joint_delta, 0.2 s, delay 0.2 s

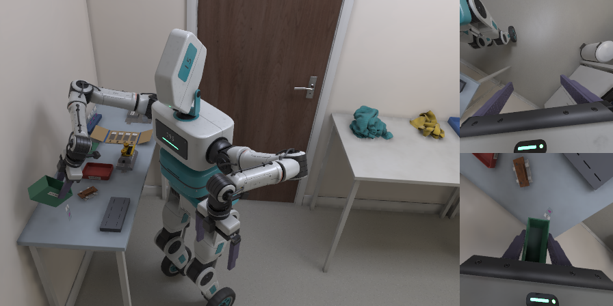R joints 111 31 -110 101 81 -90 81, 532 -212 174, 31 -33 -89, 27 93 -25, 54. L joints 5 118 8 95 120 -99 8, 351 488 313, 0 0 -100, -1 100 0, 128. Torso joints 380. Base. Camera 903 1020 1262, -59 -54 -60, -72 69 7

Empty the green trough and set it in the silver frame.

R489485543416621459318492 B500500500
